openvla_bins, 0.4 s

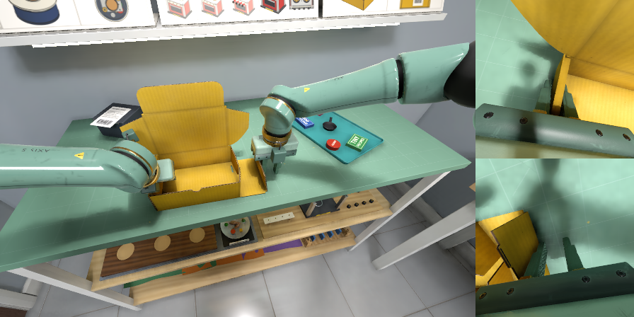R 94 34 558, 0 70 71, 98 -14 13, 29. L -220 51 528, -15 17 97, 97 -15 18, 14. Base. Head -11 46. Camera 437, 0 -70 -72

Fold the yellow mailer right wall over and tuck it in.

125 124 124 128 124 131 70 128 128 128 128 128 128 32 128 128 128 128 128
